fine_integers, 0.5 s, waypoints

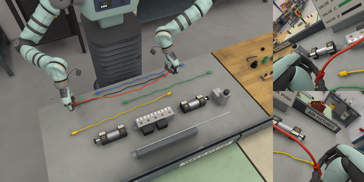R 442 -335 126, -7 16 -98, 94 -32 -12, 3, tips 15 27 90, 15 48 92, 5 38 53. L 428 182 128, -3 -15 -99, -83 -55 10, 2, tips 15 -29 90, 16 -48 91, 5 -38 53. Base. Camera 1076 -243 969, -57 20 -80, 37 93 -2
44243,-33494,12648,-24203,-17199,-508,325,1454,2724,9045,1546,4844,9161,531,3773,5263,42838,18199,12761,26429,-14156,713,178,1529,-2852,8955,1582,-4818,9129,529,-3761,5265,0,0,0

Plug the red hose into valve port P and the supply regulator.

46877,-22709,13648,-24077,-14487,-4261,10,1725,4236,8136,1825,3433,8266,532,3751,5264,45470,25975,13761,26823,-10605,4910,0,1686,-4229,8253,1824,-3421,8230,531,-3738,5284,-40,-3,2
